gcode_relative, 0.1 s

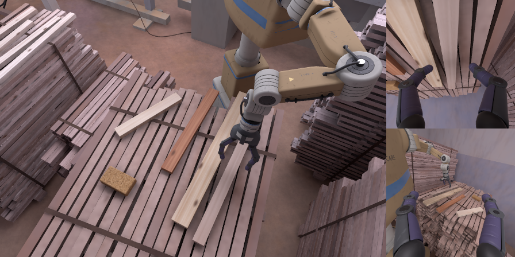R 270 -73 1342, 8 99 -7, 98 -7 18, 126, tips 0 -74 146, 0 74 147. L 324 560 1087, 28 29 -92, -71 70 0, 74, tips 0 46 146, 0 -45 147. Camera 568 850 1874, -16 -49 -85, -95 31 0

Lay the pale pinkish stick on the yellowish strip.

T2 G91 G1 X1.5 Y2.0 Z-5.3 A0.0 B0.0 C0.0 S69.5
T2 M100 (thumb) 0.0 -5.3 -0.2
T2 M100 (index) 0.0 5.2 0.0
